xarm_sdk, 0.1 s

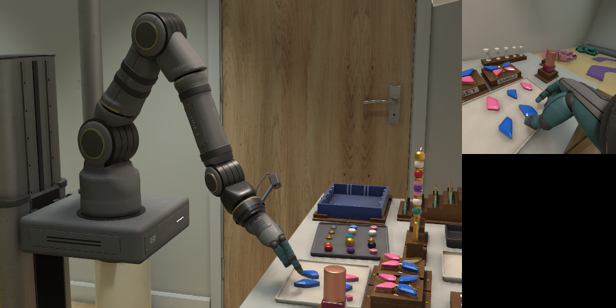R 494 -115 44, 54 23 -81, 40 -92 0, 21, tips 12 16 105, 13 62 106, 5 37 62. Base. Camera 717 -1261 466, -28 94 -18, 96 29 0
arm.set_servo_cartesian([494.3, -114.9, 44.0, -179.9, -35.9, 23.2])
arm.set_gripper_position(218)
arm.move_thumb(12.4, 16.4, 104.9)
arm.move_index(13.0, 62.5, 105.8)
arm.move_middle(5.0, 36.8, 62.0)
base.move(0.0, 0.0, 0.0)

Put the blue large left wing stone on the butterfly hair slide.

arm.set_servo_cartesian([497.2, -115.7, 39.5, -180.0, -35.8, 23.4])
arm.set_gripper_position(222)
arm.move_thumb(12.5, 16.4, 104.9)
arm.move_index(12.9, 62.9, 105.8)
arm.move_middle(4.7, 36.9, 61.9)
base.move(-0.1, 0.0, 0.0)
